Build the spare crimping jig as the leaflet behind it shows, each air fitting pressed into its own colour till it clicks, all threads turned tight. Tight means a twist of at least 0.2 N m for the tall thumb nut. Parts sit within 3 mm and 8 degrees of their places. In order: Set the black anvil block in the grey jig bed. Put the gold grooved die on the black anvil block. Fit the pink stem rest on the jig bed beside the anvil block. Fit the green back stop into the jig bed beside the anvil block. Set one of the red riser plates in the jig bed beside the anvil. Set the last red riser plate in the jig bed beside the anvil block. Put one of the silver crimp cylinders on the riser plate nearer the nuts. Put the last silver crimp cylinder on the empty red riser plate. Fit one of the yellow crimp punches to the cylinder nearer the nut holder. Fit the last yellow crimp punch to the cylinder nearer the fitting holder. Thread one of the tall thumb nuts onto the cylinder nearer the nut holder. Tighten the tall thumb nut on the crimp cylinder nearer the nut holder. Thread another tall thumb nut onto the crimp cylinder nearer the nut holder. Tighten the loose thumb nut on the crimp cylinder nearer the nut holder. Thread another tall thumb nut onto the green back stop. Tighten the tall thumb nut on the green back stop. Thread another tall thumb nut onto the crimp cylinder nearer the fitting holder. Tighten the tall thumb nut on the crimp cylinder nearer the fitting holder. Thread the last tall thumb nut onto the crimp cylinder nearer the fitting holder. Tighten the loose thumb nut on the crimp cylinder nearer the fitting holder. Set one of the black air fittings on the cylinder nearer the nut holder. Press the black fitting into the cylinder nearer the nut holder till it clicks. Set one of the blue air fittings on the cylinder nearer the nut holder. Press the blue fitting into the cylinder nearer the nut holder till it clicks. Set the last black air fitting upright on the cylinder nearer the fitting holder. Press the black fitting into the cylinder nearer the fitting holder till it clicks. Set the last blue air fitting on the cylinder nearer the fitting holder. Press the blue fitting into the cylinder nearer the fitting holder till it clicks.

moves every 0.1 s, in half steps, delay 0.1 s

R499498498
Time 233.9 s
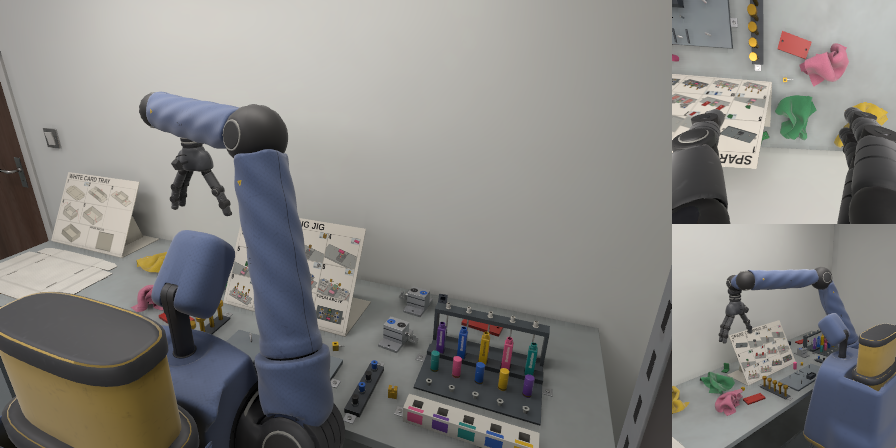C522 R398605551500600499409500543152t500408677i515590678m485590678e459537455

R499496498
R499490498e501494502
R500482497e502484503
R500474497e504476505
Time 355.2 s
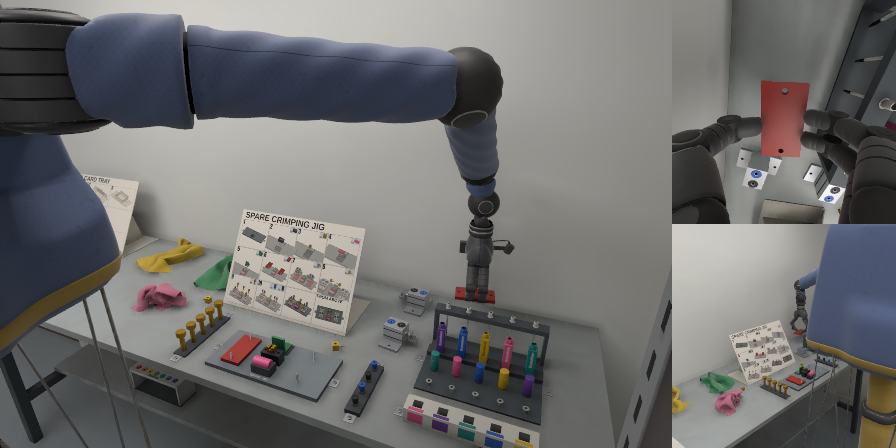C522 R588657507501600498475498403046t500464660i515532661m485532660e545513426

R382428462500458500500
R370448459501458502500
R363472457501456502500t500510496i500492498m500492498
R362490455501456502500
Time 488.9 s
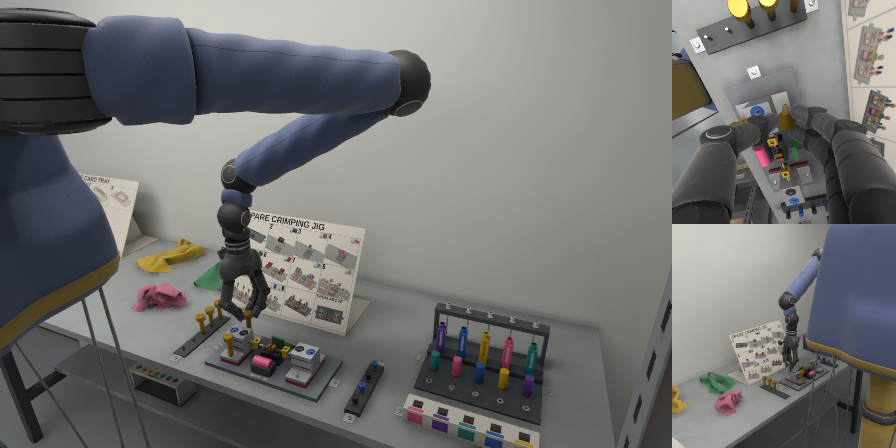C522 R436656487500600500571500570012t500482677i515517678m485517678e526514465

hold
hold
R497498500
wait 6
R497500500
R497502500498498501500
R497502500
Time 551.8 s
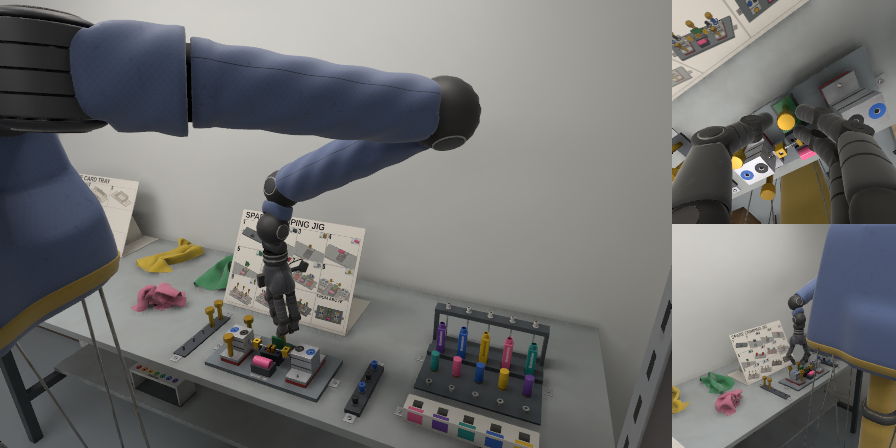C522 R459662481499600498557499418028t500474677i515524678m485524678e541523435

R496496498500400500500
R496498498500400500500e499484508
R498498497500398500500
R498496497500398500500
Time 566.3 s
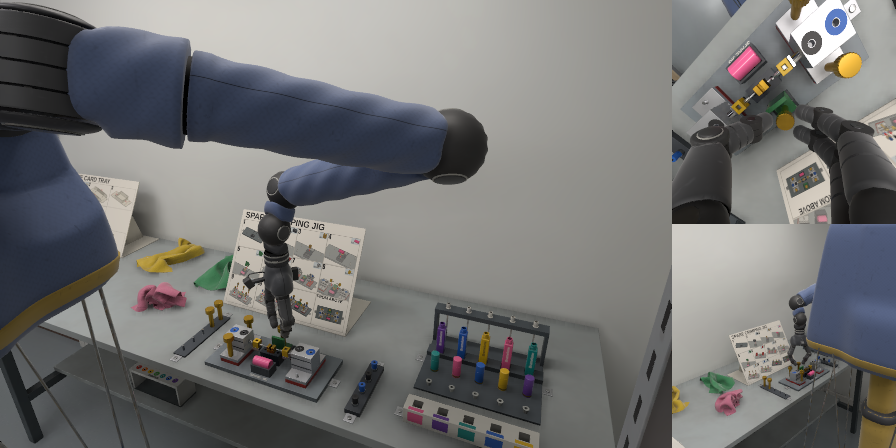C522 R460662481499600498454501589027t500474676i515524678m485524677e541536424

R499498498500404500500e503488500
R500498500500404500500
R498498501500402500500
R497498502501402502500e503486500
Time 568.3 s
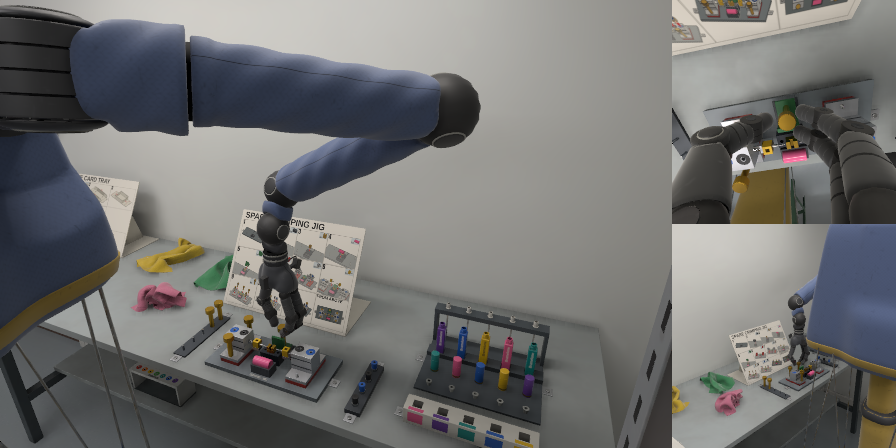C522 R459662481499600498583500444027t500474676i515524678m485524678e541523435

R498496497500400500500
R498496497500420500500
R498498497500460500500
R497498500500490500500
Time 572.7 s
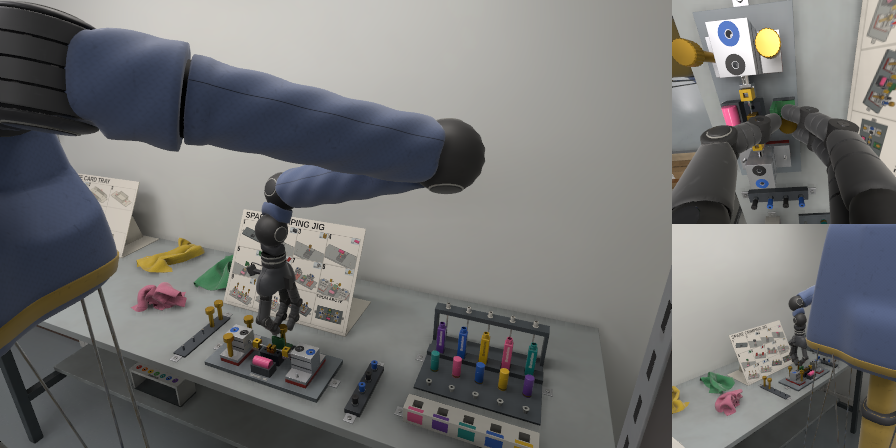C522 R458663480499600498556502583006t500485675i515505675m485522678e541540423

Rt500510496i500497498m500489497
Rt500499500i500501500m500500501
Rt500498500i500502500m500501500
Rt500497500i500503500m500502500
Rt500497500i500505500m500503500
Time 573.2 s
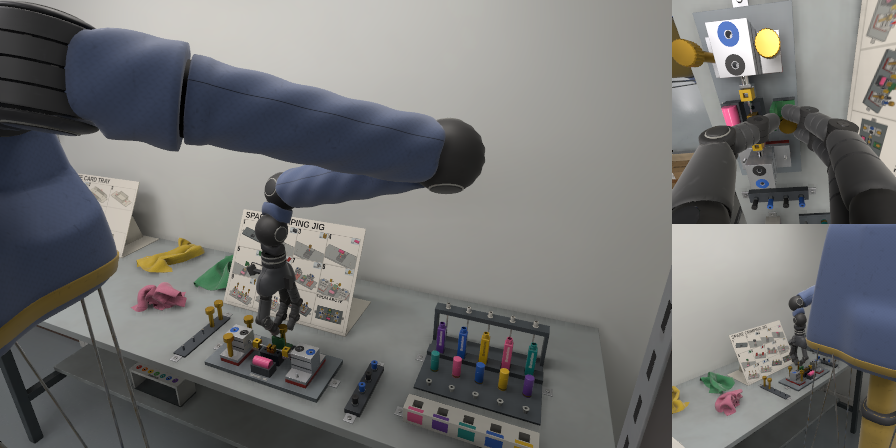C522 R458663480499600499556502583010t500483675i515506675m485524679e541540423

Rt500493500i500516501m500505499
Rt500493501i500521502
R512494496i500525503m500501499
Ri500524504m500497500
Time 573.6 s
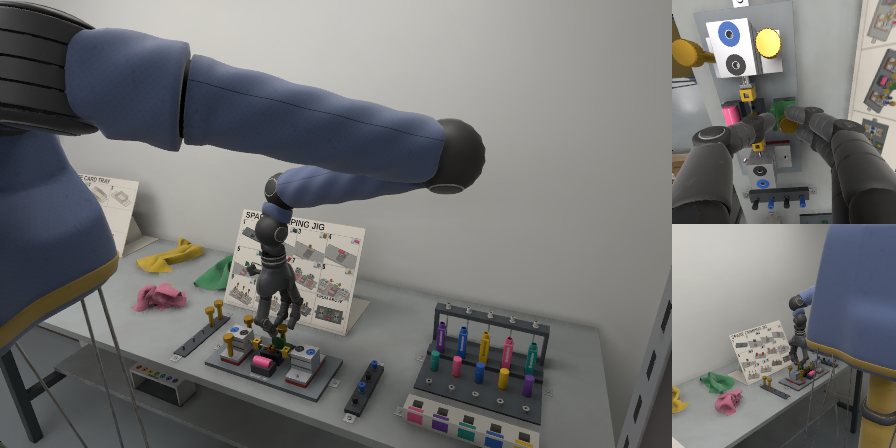C522 R458662480499600499556502583024t500476676i515517675m485529678e541540423

Ri500511502m500496500
Ri500498501
Rt500499500i500493500
Ri500493500
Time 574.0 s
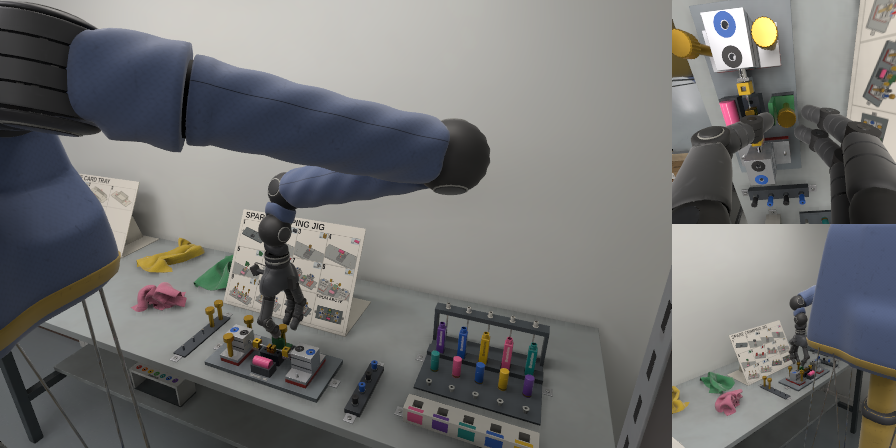C522 R460662480499600499557502582030t500475676i515530678m485525678e541539421

R497494500
R496480498
R496460498i500499500
R492440503500472500500e508462507
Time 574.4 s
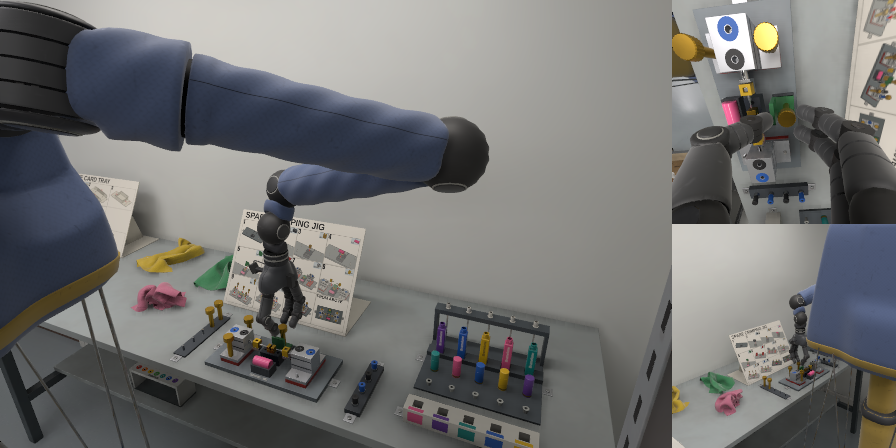C522 R459660480499600499556502583028t500474676i515525678m485525678e542539422

R485430507500434497500
R471434515500404497500
R456442521499392498500e489472554
R448456527499388498500e484474565
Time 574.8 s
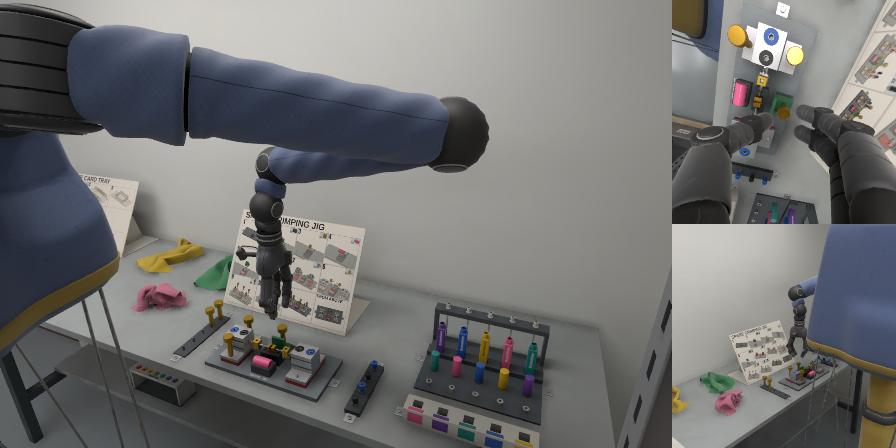C522 R456647482500600500509500600028t500474676i515525678m485525678e542532426

R446466529499388498500
R444476528499388498500
R442482527499388498500
R442488527499388498500e473494564
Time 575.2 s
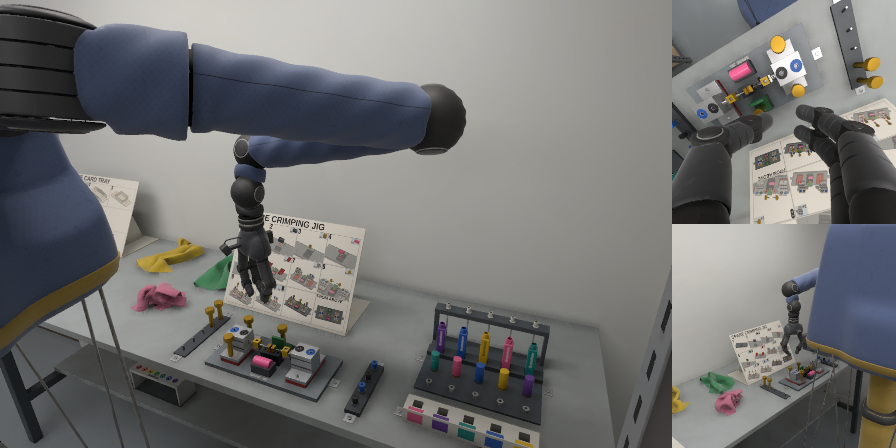C522 R445641488501600500434501575028t500474676i515525678m485525678e537528441

R444490528500388500500e471490560
R445492530500388500500
R447496526500390500500
R447500526500392500500
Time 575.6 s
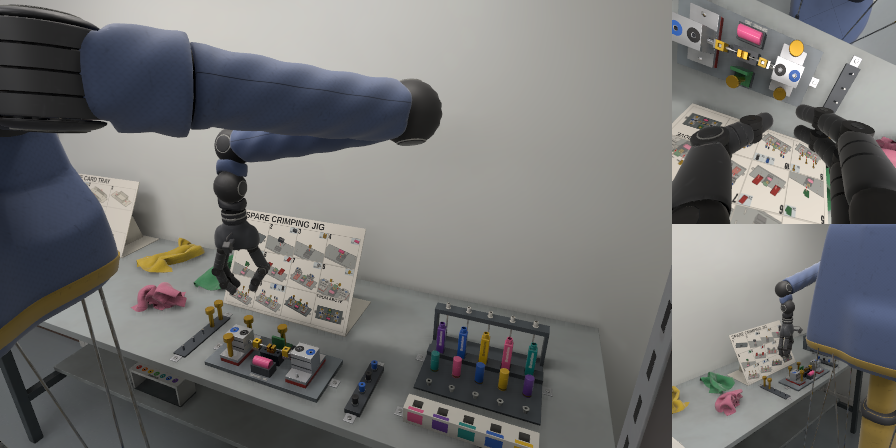C522 R434639494501600500400501503028t500474676i515525678m485525678e530527456

R448502527502394499500e468498550
R450504526502394499500
R448506525499396498500
R448510525499396498500
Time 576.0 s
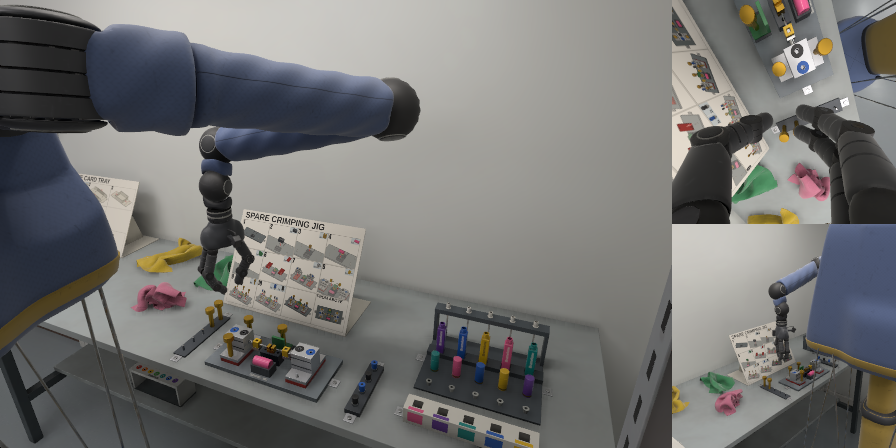C522 R424641500500600501426500432028t500474676i515525678m485525678e522527468

R450512526500396500500e463504544
R450518526500398500500e463492546
R448524525502398499500e452454565
R450532523502396499500e447452566
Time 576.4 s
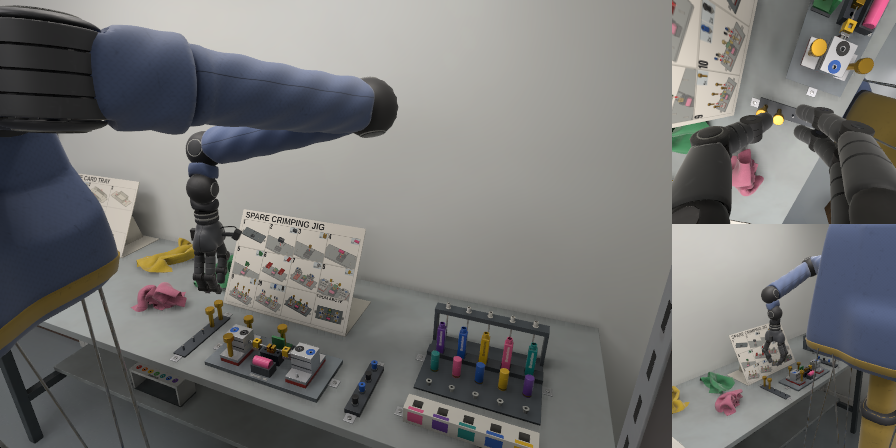C522 R413644505500600500492500400028t500474676i515525678m485525678e513527479

R459542522500400500500e457484546
R468552514500406500500e471516525
R482550509500426500500
R490544503500452500500
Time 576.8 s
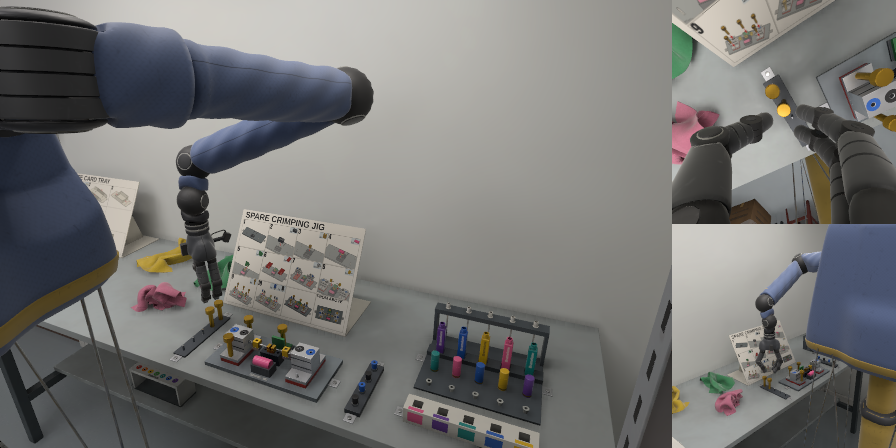C522 R406654509500600500558500419028t500474676i515525678m485525678e502523491

R496528498501476502500
R498510497
hold
R497498500502500499500
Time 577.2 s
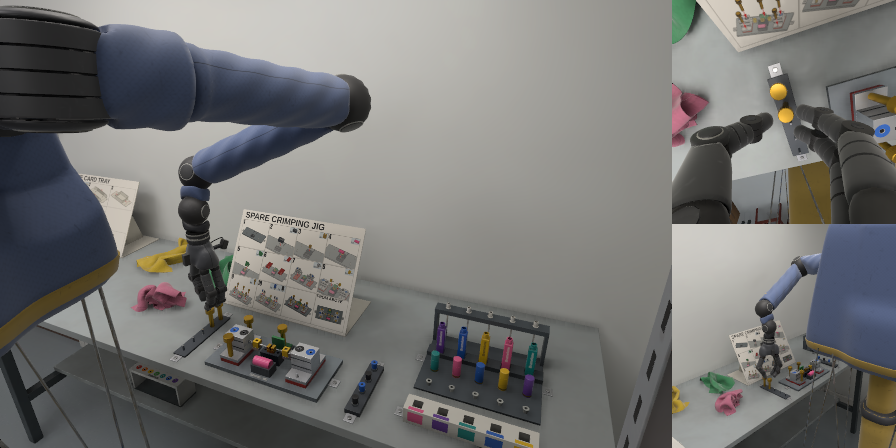C522 R405660509499600500571500429028t500474676i515525678m485525678e500526492

hold
hold
hold
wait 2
R497510500498500501500
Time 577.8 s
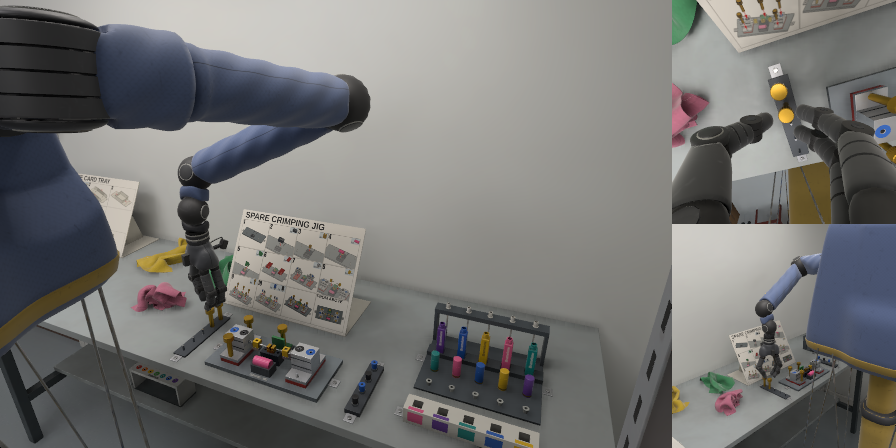C522 R405660510500600500571500429028t500474676i515525678m485525678e500526492

R497524500
R499528498497500500500
R497522500
hold
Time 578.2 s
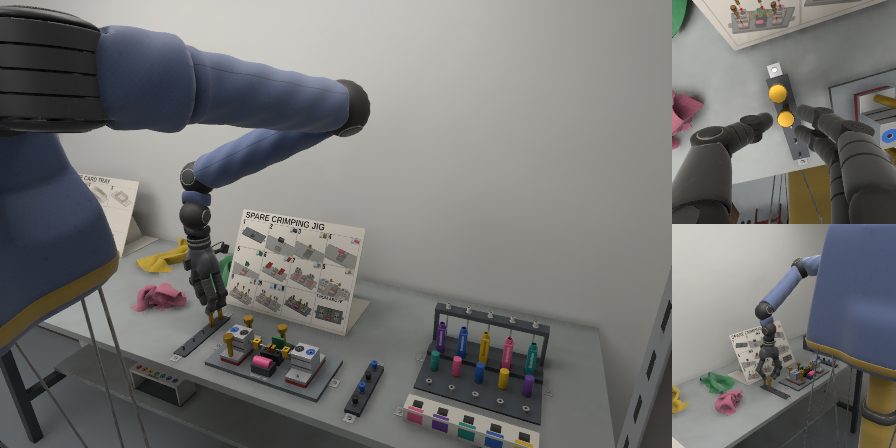C522 R405664509499600499571500429028t500474676i515525678m485525678e500529491

R497502500
hold
hold
Rt500503500i500496500m500496500
Rt500504500i500495500m500495500
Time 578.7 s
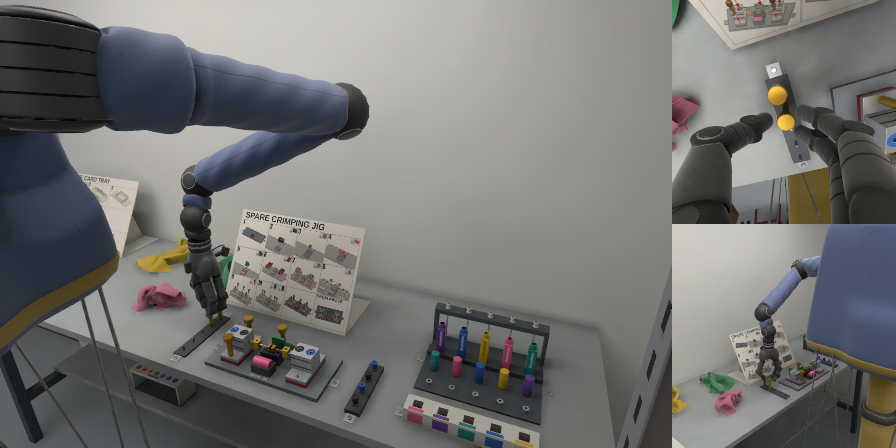C522 R405665510500600499571499429028t500474676i515525678m485525678e500530491

Rt500504500i500495500m500495500
Rt500504500i500495500m500495500
Rt500504500i500495500m500495500
Rt500504500i500495500m500495500
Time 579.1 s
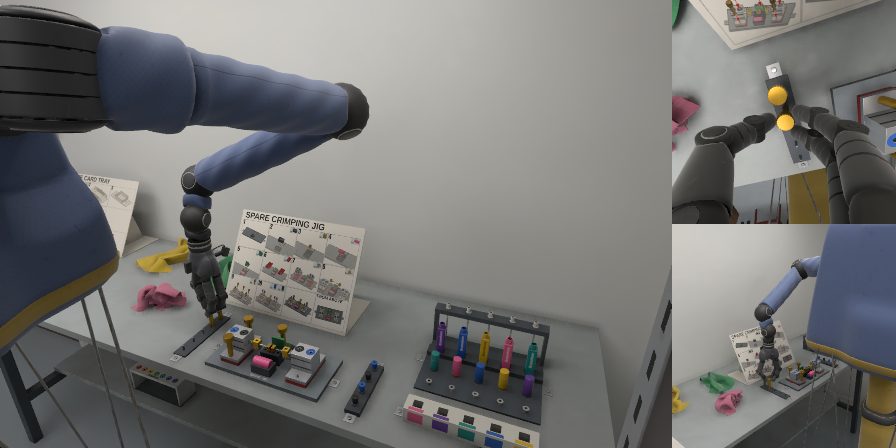C522 R405665510500600499571499429018t500479676i515519678m485520678e500530491

Rt500499500i500495500m500500499
Rt500502499i500498499m500497499
Rt500508497i500495497m500493497
Rt500512496i500494497m500491497
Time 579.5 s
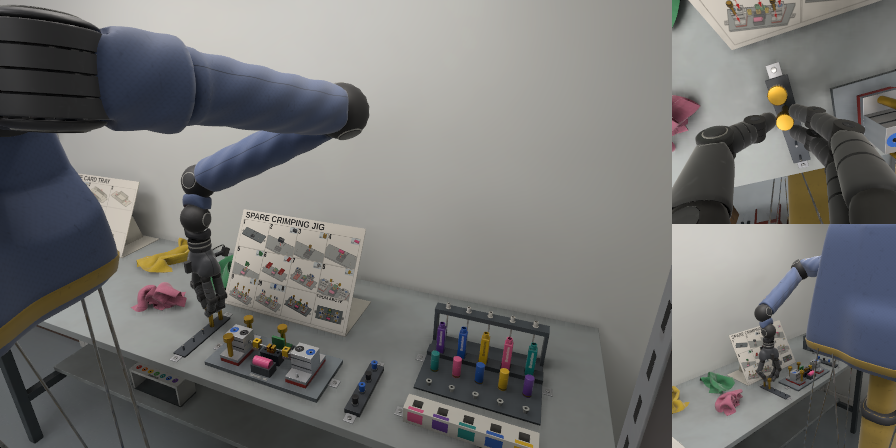C522 R405665510500600499571499429016t500479677i515516678m485518678e500530491

hold
hold
R497476500m500491497
R500452497500498500500
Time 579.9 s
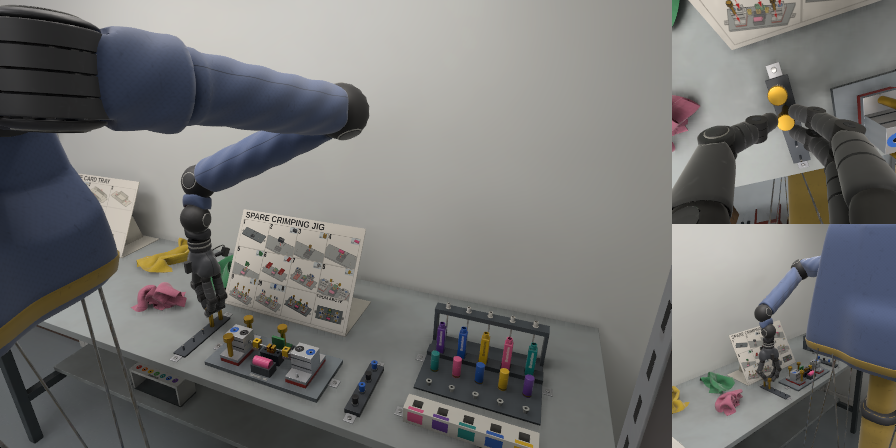C522 R405665510500600499571499429013t500481676i515515677m485518678e500530491

R514434489500490500500
R535428476500482500500i500494498
R562422462500474500500t500511495i500492497m500490496e565426450
R581420451500468500500t500513495i500491497m500488496
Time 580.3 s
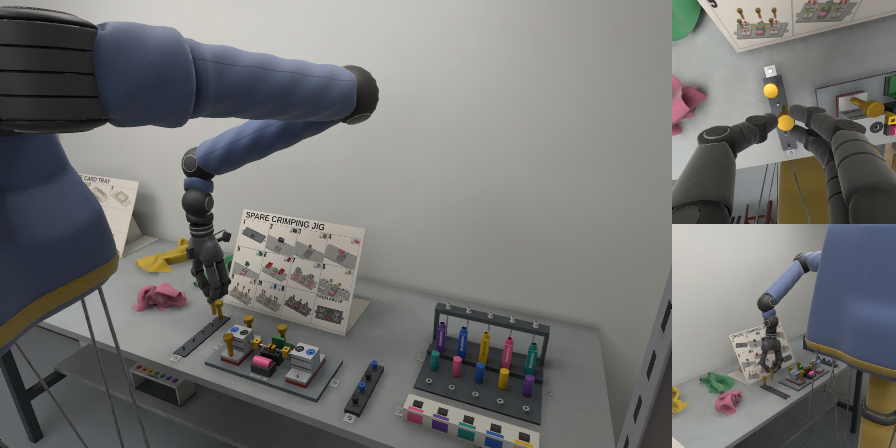C522 R411652507499600499577500436013t500481676i515515677m485518678e505522489

R594428442499462498500
R599440439499458498500
R604452438499456498500e588448384
R608464437499456498500e584454373
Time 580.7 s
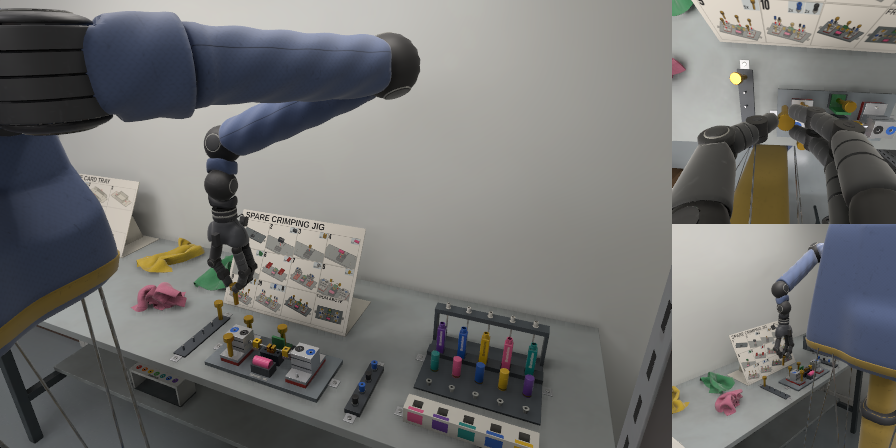C522 R431638495499600500592501460012t500481676i515515677m485518678e522507471

R611476435499456498500e579470361
R613488433500456497500e576482346
R612508432500458497500e564498347
R608522437499460498500e552506351
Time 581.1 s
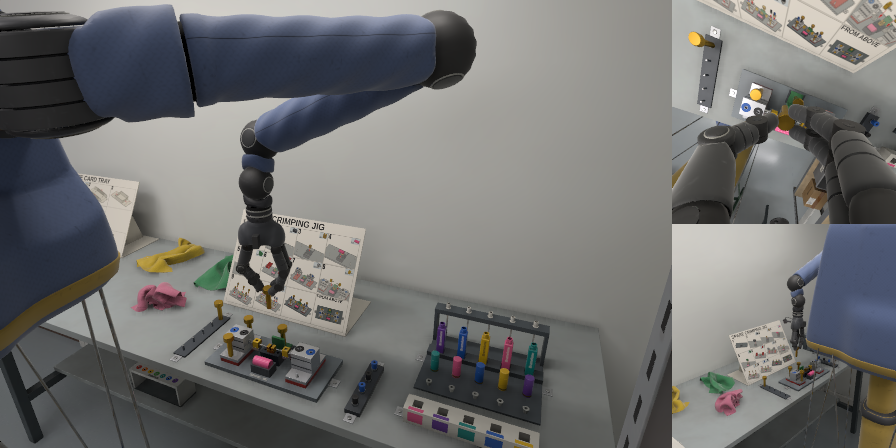C522 R455634481500600500600500491012t500481676i515515677m485518678e539500443

R599540442499462498500e542518364
R584556448499464498500e530534381
R560566464500472497500e519556407
R539566475500480497500e510558437
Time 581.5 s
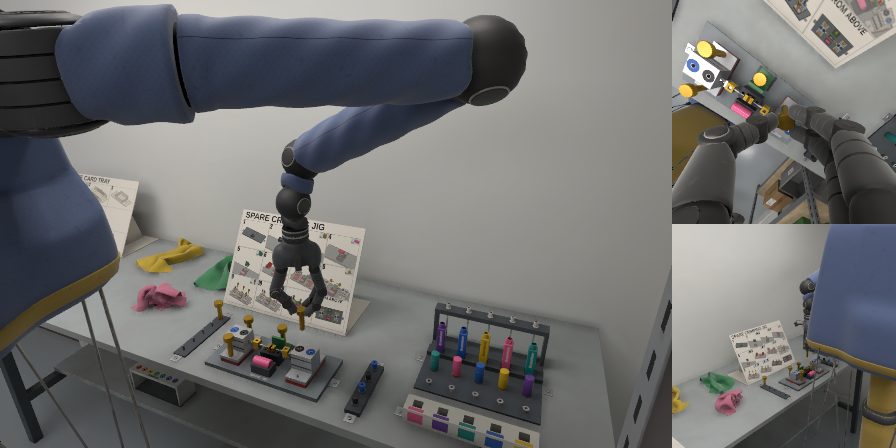C522 R475644470499600500598501517012t500481676i515515677m485518678e548503415

R519556488499486498500
R505540496500492500500
R497520500
R496504498502500499500
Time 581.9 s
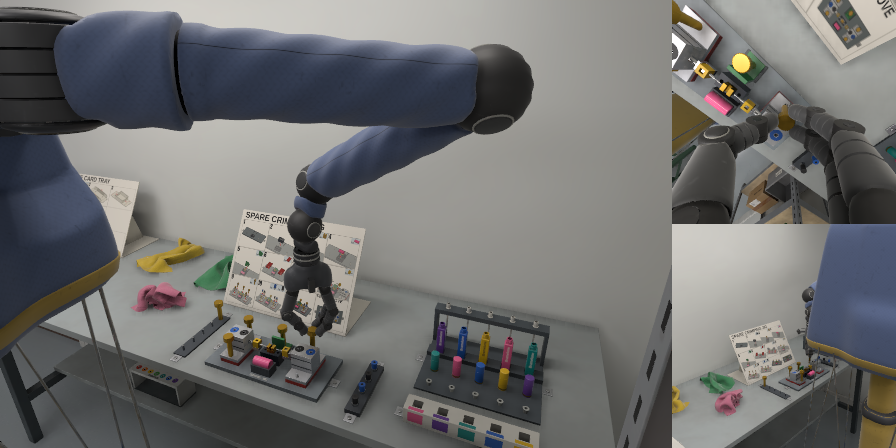C522 R479656468499600499597501526012t500481676i515515677m485518678e549512409

hold
hold
hold
hold
hold
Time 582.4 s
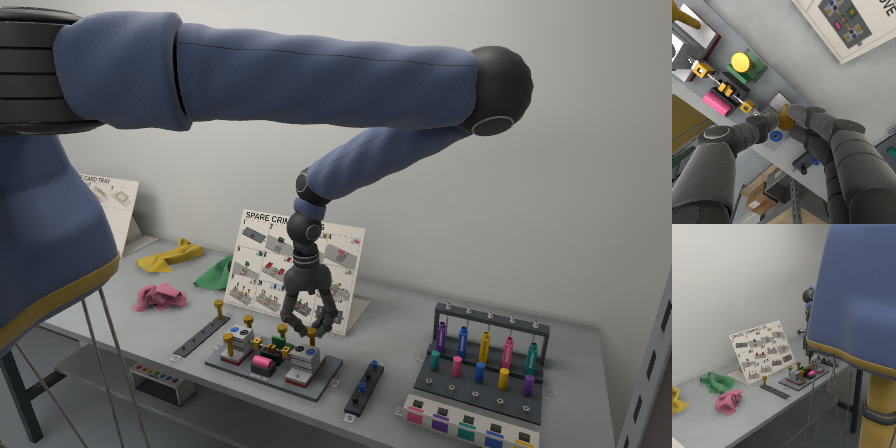C522 R479656468500600500597500526012t500481676i515515677m485518678e549513408

R498500501
R501502502498500501500
R501502502
R500502500
R497504500
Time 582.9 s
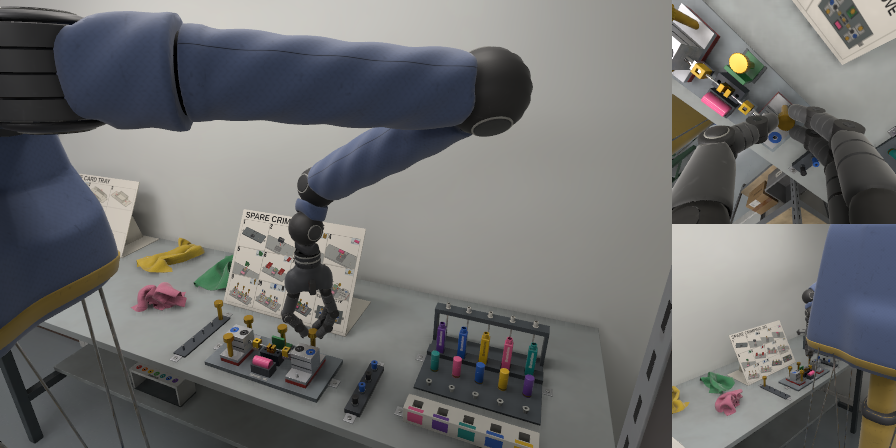C522 R479657468499600499597501526012t500481676i515515677m485518678e549513409

R497506500
R497506500
R499504498500504500500
R500500500500524500500
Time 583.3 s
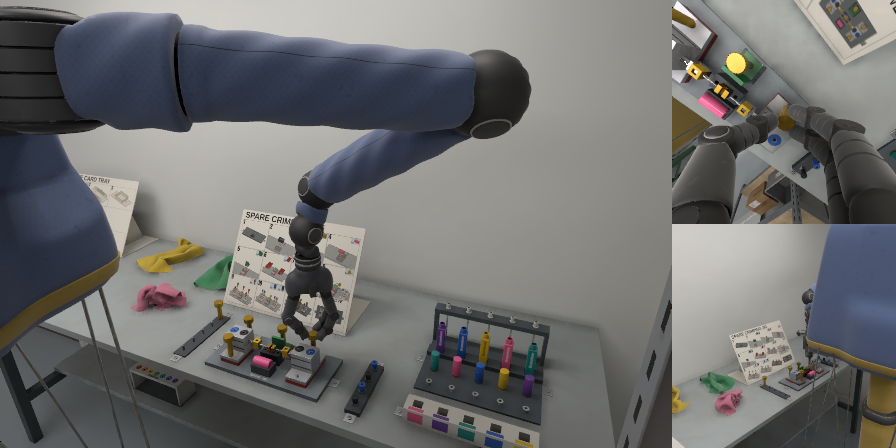C522 R479658468499600499597501526012t500481676i515514677m485518678e549514409

R500500500500548500500
R500500500501574502500e501506484
R500500500501592502500
R499500498501602502500
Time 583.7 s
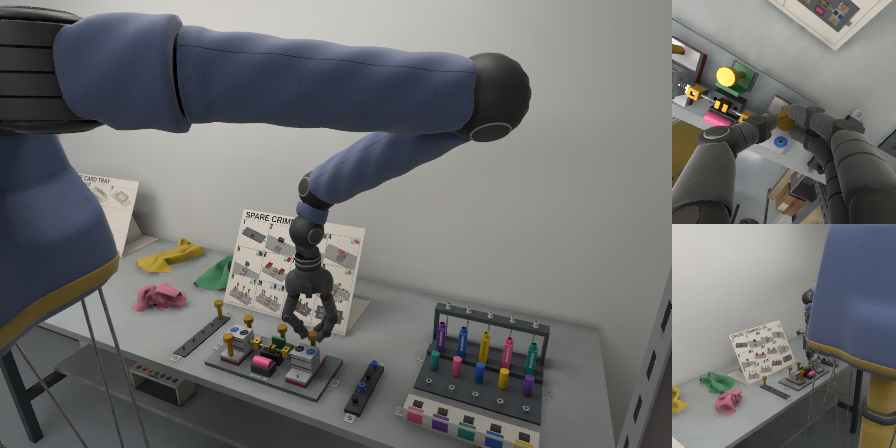C522 R479659468499600499600501495012t500481676i515514677m485517678e549515408

R499500498500604500500
R499500498500604500500e502510483
R499500498500602500500
R499500498501602502500e501508482
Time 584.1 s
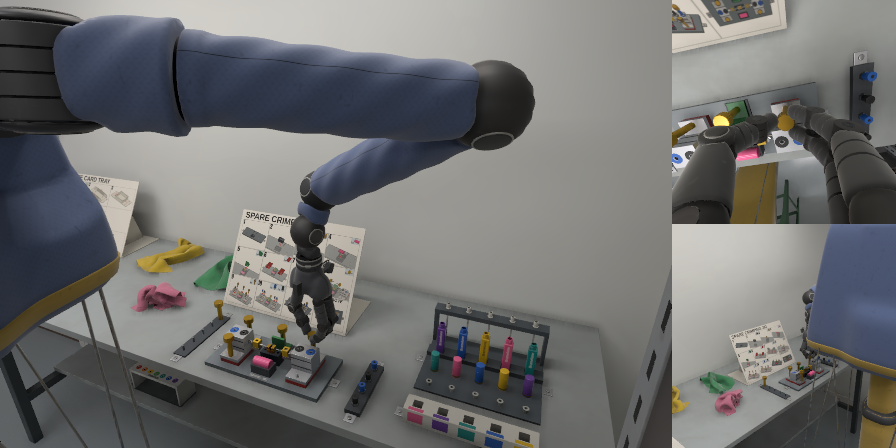C522 R480659469499600500571501429012t500481676i515514677m485517678e549517405

R498500497503598500500
R498498497502598499500
R498500497500598500500e501506492
R498500497501600502500
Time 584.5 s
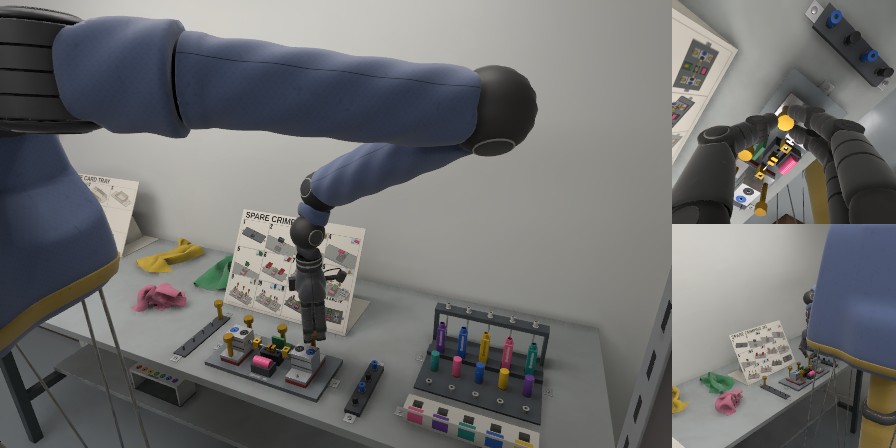C522 R480659469499600501507501400012t500481676i515514677m485517678e549519403

R498498497501600502500i500494498
R498498497500600500500
R496500498500598500500e501510494
R496500498500598500500
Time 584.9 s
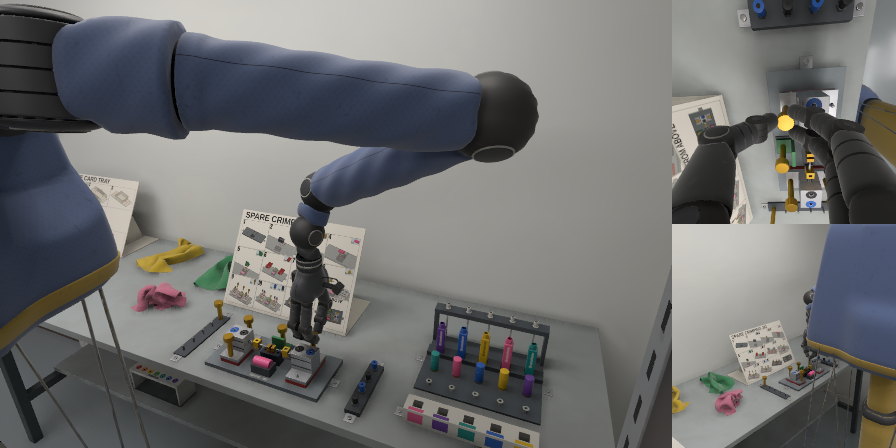C522 R480659468500600501439501421012t500481676i515514677m485517678e549521402

R496498498501598502500e500504493
R496498498503598500500
R496498498502598499500
R494498499500598500500e500508497
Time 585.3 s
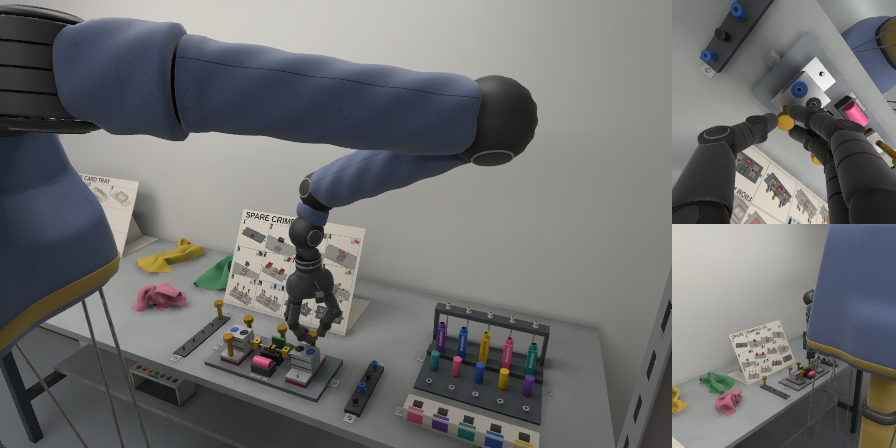C522 R480659468501600501402501480012t500481676i515514677m485517678e549522401

R494500499500598500500
R494498499501598502500
R496498501501598502500e500506493
R496498501500598500500
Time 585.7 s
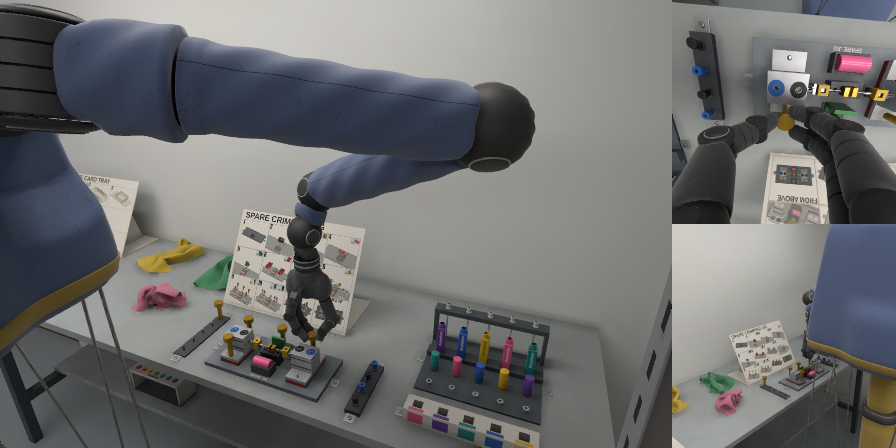C522 R480659468501600500413501549012t500481676i515514677m485517678e548525401

R496498501500598500500
R496498501500598500500e501506492
R496498501501598502500
R497498502501598502500e500502490
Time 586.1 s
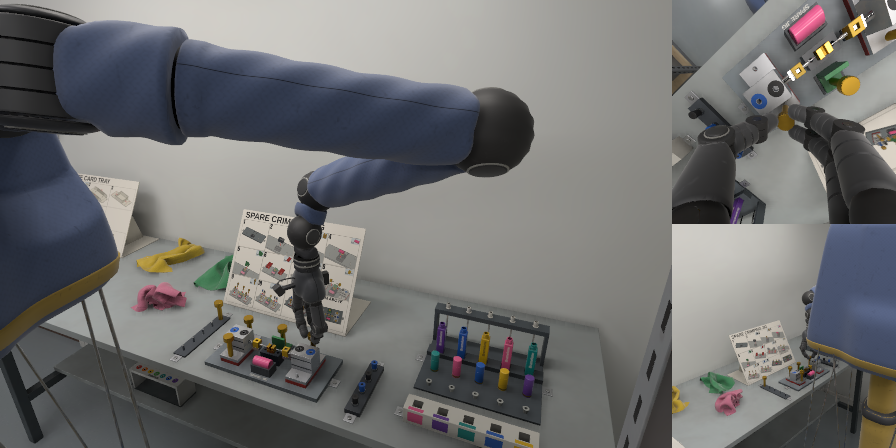C522 R479659467501600499466502594012t500481676i515514677m485517678e548526401

R498498501500598500500
R498498501500598500500
R498498501502600499500e500508487
R498498501502592499500
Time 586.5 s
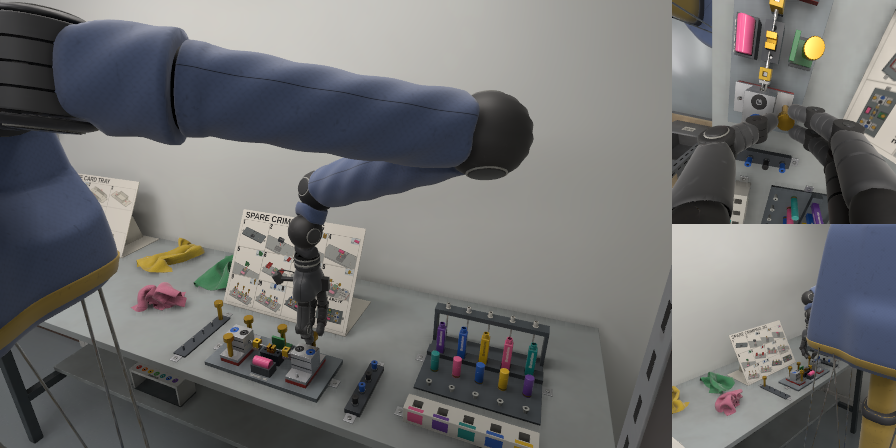C522 R479659468500600498535502594012t500481676i515514677m485517678e548527400

R498498501500556500500t500514494
hold
hold
Rt500513495
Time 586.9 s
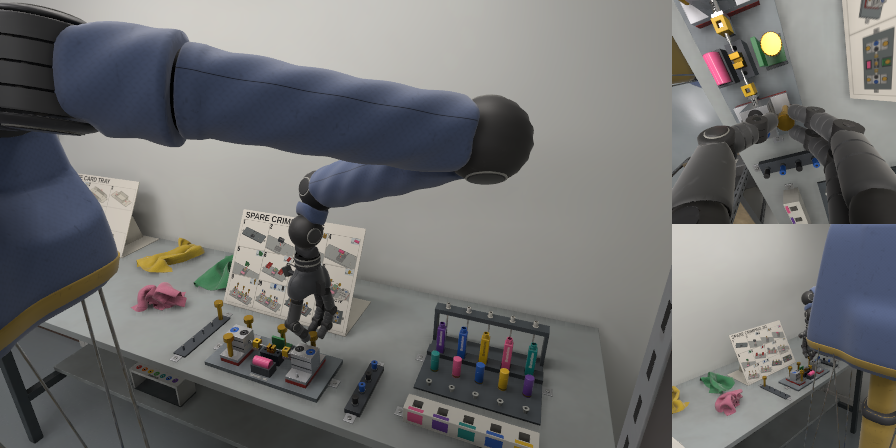C522 R479659468499600498572502570012t500481676i515514677m485517678e548528400

R499498498503492500500t500506498i500497499m500494498
R499496496503484500500t500499500i500501500m500501500
R499496496500468500500t500498500i500502500m500502500
R500496497500450500500t500497500i500503500m500503500e502490496
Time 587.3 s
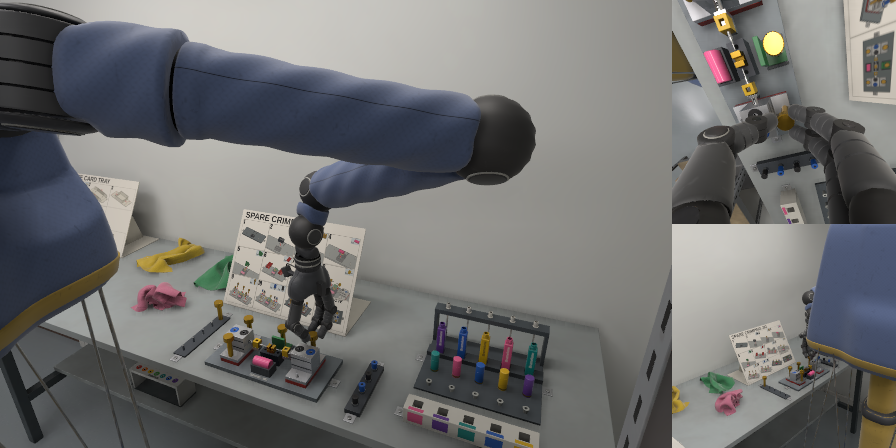C522 R479659468499600499568501573014t500480676i515515678m485518678e548528398

R500496497500428500500t500497500i500503500m500504500
R499496498500412500500t500495500i500508500m500505500
R499498498500404500500t500495500i500508500e502492496
R499498498500402500500t500498500i500505500m500503500
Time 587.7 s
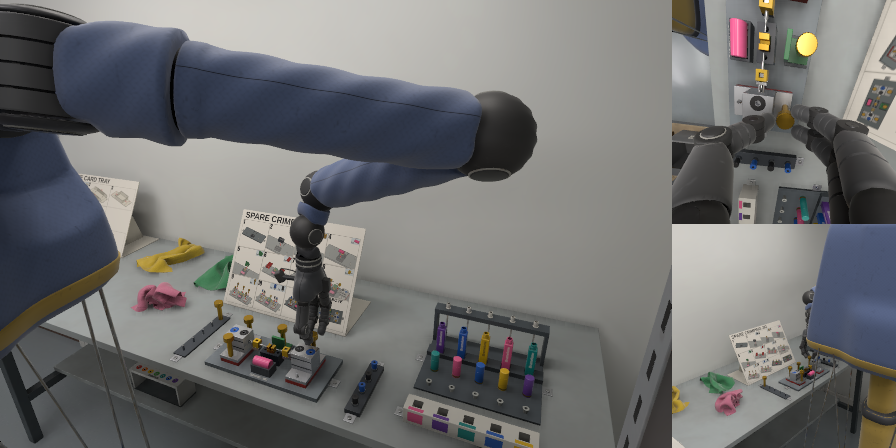C522 R479658468499600499527501596022t500476676i515519678m485522678e548527399

R500498500500402500500
R500498500500404500500e503490498
R500496500500404500500
R498496501500404500500
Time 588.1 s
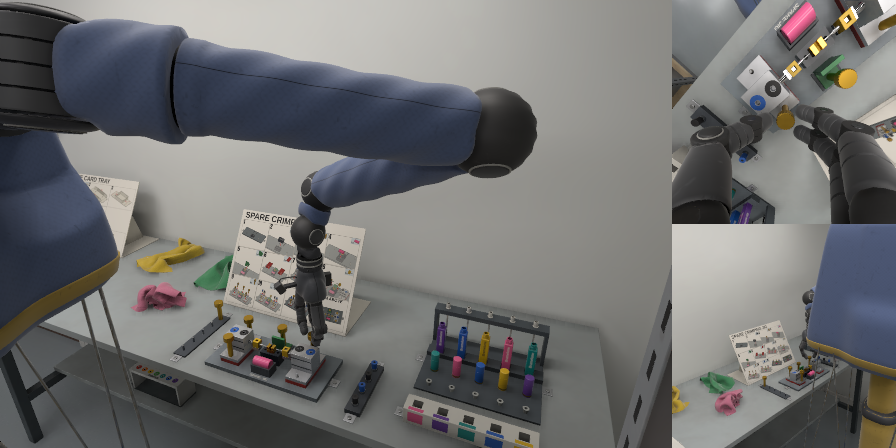C522 R480659468499600499458501591028t500474676i515524678m485524678e548525400

R497498500500402500500e503490500
R497498500501402502500
R497496502501402502500
R498496501502400499500
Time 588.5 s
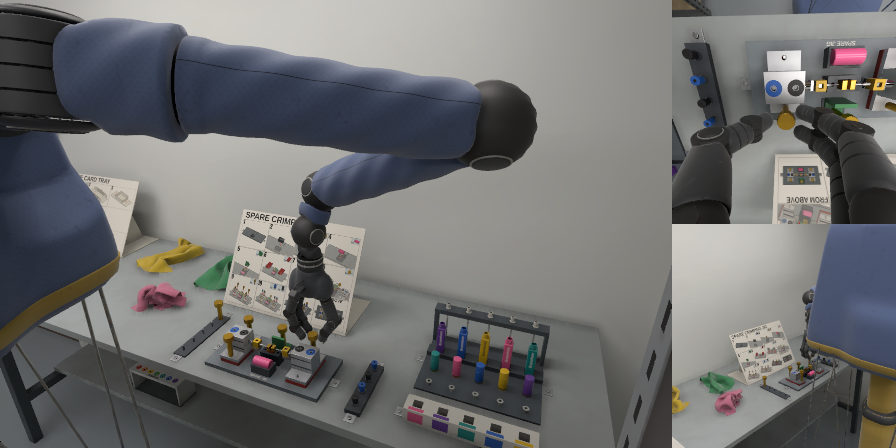C522 R480659468499600499409499542028t500474676i515524678m485525678e549523401

R498496501502398499500e501488504
R497498502500400500500
R495498504500400500500
R496498501500398500500
